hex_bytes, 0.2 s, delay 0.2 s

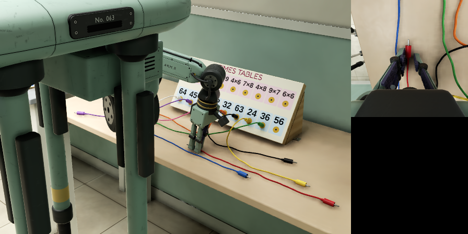R 93 614 1177, -13 99 11, 63 0 77, 21. Base. Camera 636, 1 40 92, 100 -3 0

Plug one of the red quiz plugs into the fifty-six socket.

7FD80080480380A803FFF800800800
